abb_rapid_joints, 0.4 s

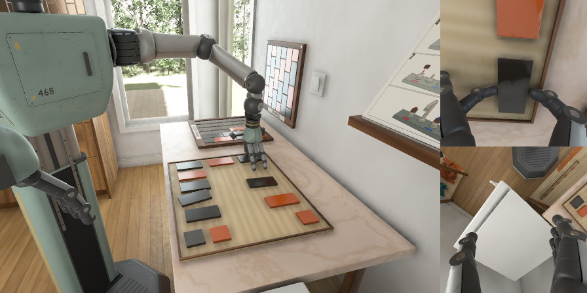R joints -36 134 44 117 -72 30 61, 469 -290 290, 0 0 -100, 0 100 0, 126, tips 0 -75 145, 23 74 147, 0 74 147, -23 74 147. L joints 87 77 -112 95 -66 -3 61, 428 517 14, 0 1 -100, -69 72 0, 52, tips 0 35 132, 23 -102 129, 0 -34 134, -23 -103 129. Torso joints 793. Base. Camera 782 -355 520, -45 78 -44, 87 50 0
T_ROB_R: MoveAbsJ [-36.1,134.2,43.9,116.6,-71.7,29.5,60.8], vmax, fine, tool0;
T_ROB_R: g_MoveTo 126.1;
T_ROB_R: Set_thumb [0.0,-75.3,145.1];
T_ROB_R: Set_index [23.0,73.6,146.7];
T_ROB_R: Set_middle [0.0,73.6,146.7];
T_ROB_R: Set_ring [-23.0,73.6,146.7];
T_ROB_L: MoveAbsJ [87.5,77.5,-111.8,95.1,-65.7,-3.2,61.1], vmax, fine, tool0;
T_ROB_L: g_MoveTo 52.0;
T_ROB_L: Set_thumb [0.0,35.2,132.3];
T_ROB_L: Set_index [23.0,-102.2,129.4];
T_ROB_L: Set_middle [0.0,-34.5,134.3];
T_ROB_L: Set_ring [-23.0,-102.9,128.7];
Set_torso [792.9];
Set_base [0.0,0.0,0.0];

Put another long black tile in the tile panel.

T_ROB_L: MoveAbsJ [87.4,77.6,-111.9,95.1,-65.5,-3.2,61.0], vmax, fine, tool0;
T_ROB_L: g_MoveTo 38.6;
T_ROB_L: Set_thumb [0.0,27.2,128.7];
T_ROB_L: Set_index [23.0,-102.5,128.9];
T_ROB_L: Set_middle [0.0,-26.1,130.0];
T_ROB_L: Set_ring [-23.0,-103.0,128.7];
Set_base [0.1,-0.1,0.0];
